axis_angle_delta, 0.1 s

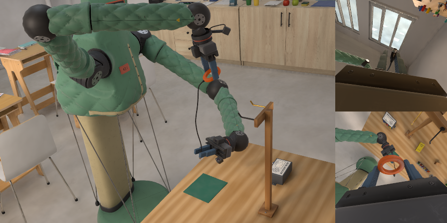R 750 -352 532, 12 12 -99, 68 -73 -1, 68. L 694 -395 204, -49 -85 18, 86 -50 -5, 20. Camera 1198 -1466 1009, -45 77 -46, 89 44 -12

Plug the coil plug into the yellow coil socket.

right position: 0.0 0.0 0.0; gripper: 5.9
left position: 0.0 0.0 -0.1; rotation: 0.98 0.18 0.04 0.2; gripper: 0.1
